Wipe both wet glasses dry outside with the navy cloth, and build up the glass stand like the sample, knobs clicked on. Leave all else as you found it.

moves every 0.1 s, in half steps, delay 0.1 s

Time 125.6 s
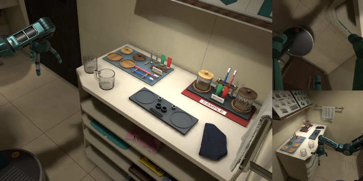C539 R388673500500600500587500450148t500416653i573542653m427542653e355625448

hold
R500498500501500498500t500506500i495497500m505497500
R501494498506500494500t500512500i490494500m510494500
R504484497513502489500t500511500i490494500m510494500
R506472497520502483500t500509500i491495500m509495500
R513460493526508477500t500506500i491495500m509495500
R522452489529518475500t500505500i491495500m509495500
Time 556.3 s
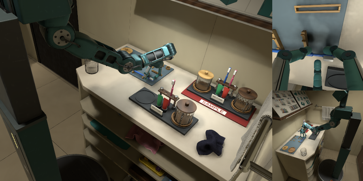C539 R532697521477597499533507406032t500475653i521512653m479512653e494643472

hold
hold
Rt500505500i495497500m505497500
hold
Rt500506500m505497500
Rt500506500i495497500m505497500
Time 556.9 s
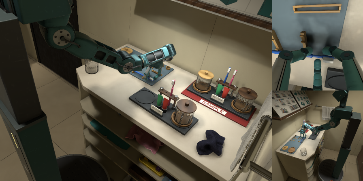C539 R532698521477597499533507406023t500480653i517510653m483510653e494643472

Rt500505500i495497500m505497500
Rt500506500i495497500m505497500
Rt500506500i499499500m505497500
Rt500506499i500500499m501499499
Rt500506500
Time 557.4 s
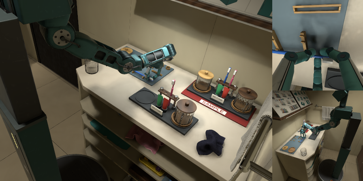C539 R533698521477597499533507406012t500488653i514508654m487507654e494643472

Rt500502500i498499499m503498499
Rt500506496i489494495m512493494
Rt500512492i481489489m520488488
Rt500516489i477487485m525486483
Rt500509495i486493492m519489488
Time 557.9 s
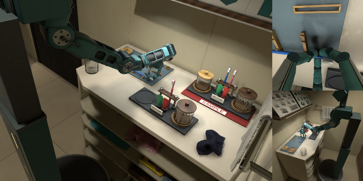C539 R533698521477597499533507406003t500493651i508504650m488507653e494643472

R500498500m518490489
R500492500t500508496
R500472500
R501444499501500499500
R501418496505498491500
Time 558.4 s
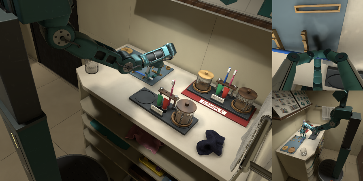C539 R532694521477597499533507406002t500493650i507504650m488507653e495643471

R501404490512498479500
R498404484518498467500t500509495i489494493m519489489
R498416482526496456500t500511494i487493492m521488487
R498430479529496447500t500513493i485491490m523487485
R498440476530496443500t500513492i484491489m524486484
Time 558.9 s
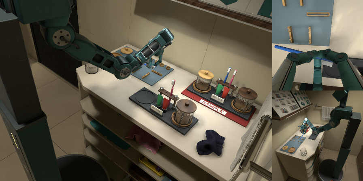C539 R534671518504599515538512408002t500493650i506504650m488507653e488654466

R502442472526494441500
R506438465519492440500
R509434459510490440500t500512493i486492490m522487485
R513436452502490441500
R516444446495492439500
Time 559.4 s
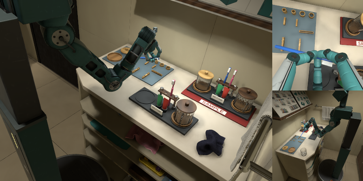C539 R536654510552579533549504413001t500493650i506503649m488507653e479663458

R516456443490492438500
R514466442486494437500
R516474443482498438500t500508496i491495494m518490489
R519480440478502440500
R520486439472504443500
